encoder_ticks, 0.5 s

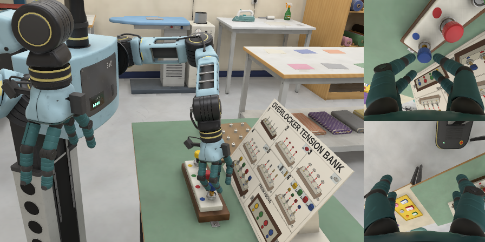R joints 47 129 -19 124 -49 101 106, 260 -398 348, 0 0 -100, 0 100 0, 112, tips 19 -66 131, 19 66 131, -19 66 131, -19 -66 131. L joints 100 9 -108 90 -93 66 153, 488 -47 106, 24 -9 -97, 33 94 0, 30, tips 19 23 131, 19 -24 131, -19 -23 131, -19 23 131. Torso joints 733. Base. Camera 578 -807 660, -23 87 -44, 96 28 5
2585,3512,1830,3459,1489,3198,3251,112,19,-66,131,19,66,131,-19,66,131,-19,-66,131,3183,2154,818,3068,985,2802,3783,30,19,23,131,19,-24,131,-19,-23,131,-19,23,131,733,0,0,2048

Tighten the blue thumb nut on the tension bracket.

2582,3512,1837,3455,1492,3202,3251,112,19,-66,131,19,66,131,-19,66,131,-19,-66,131,3201,2121,796,3050,987,2833,3996,24,19,22,131,19,-21,131,-19,-15,131,-19,16,131,731,0,0,2048
